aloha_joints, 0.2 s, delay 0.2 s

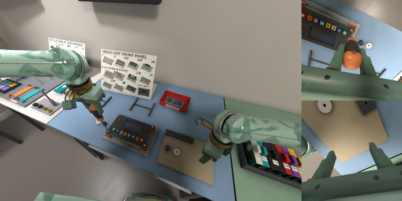R joints 78 55 -96 134 100 -101 56, 318 -207 96, -1 -1 -100, 83 -56 -1, 73. L joints 122 58 -119 123 125 -92 83, 396 262 218, 0 0 -100, 9 100 0, 31. Torso joints 355. Base. Camera 140 8 573, 69 7 -72, 10 -100 0
[2.135, 1.017, -2.080, 2.148, 2.187, -1.609, 1.444, 0.28, 1.364, 0.967, -1.667, 2.347, 1.746, -1.755, 0.980, 0.67, 0.355, 0.000, 0.000, 0.000]

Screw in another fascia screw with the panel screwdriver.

[2.212, 0.990, -2.183, 2.146, 2.184, -1.534, 2.220, 0.00, 1.364, 0.967, -1.667, 2.347, 1.746, -1.755, 0.980, 0.67, 0.356, 0.000, 0.000, -0.001]
